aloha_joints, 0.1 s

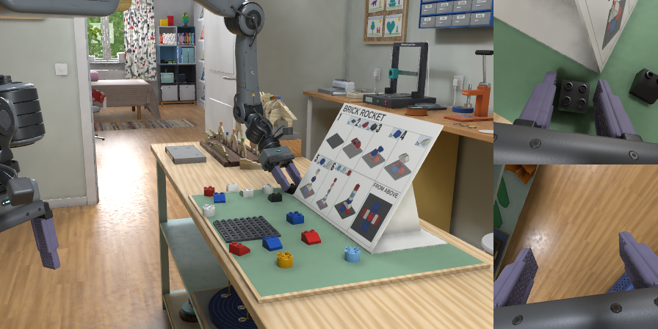R joints 20 -2 8 76 44 -92 116, 532 -311 933, 7 10 -99, 22 -97 -8, 94. L joints 22 68 -120 69 54 -3 -86, 269 566 835, 74 -8 -67, -11 -99 0, 44. Torso joints 610. Base. Camera 1183 -525 1235, -69 68 -23, 70 71 0
[0.380, 1.193, -2.094, 1.201, 0.947, -0.049, -1.508, 0.47, 0.349, -0.036, 0.138, 1.319, 0.773, -1.614, 2.028, 1.00, 0.610, 0.000, 0.000, 0.000]

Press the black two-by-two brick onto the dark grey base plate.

[0.380, 1.193, -2.094, 1.201, 0.947, -0.049, -1.508, 0.04, 0.349, -0.036, 0.138, 1.319, 0.773, -1.614, 2.028, 1.00, 0.610, 0.000, 0.000, 0.000]
